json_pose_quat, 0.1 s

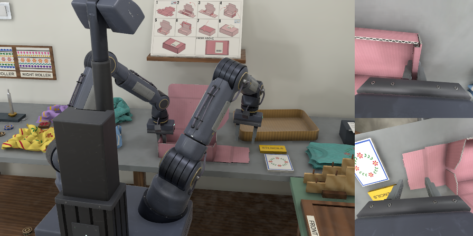R 485 -384 77, -1 7 -100, 2 100 7, 56. L 461 -35 25, 17 0 -99, -5 100 -1, 9. Base. Camera -1016 -443 801, 90 21 -39, 22 -98 -1
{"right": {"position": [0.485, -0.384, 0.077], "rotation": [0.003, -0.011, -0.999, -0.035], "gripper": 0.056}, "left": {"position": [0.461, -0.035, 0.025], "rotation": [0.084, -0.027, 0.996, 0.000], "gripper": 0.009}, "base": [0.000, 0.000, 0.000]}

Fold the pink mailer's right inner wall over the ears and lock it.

{"right": {"position": [0.486, -0.384, 0.069], "rotation": [0.003, -0.009, -0.999, -0.035]}, "left": {"position": [0.460, -0.034, 0.022], "rotation": [0.079, -0.029, 0.996, 0.001], "gripper": 0.000}}
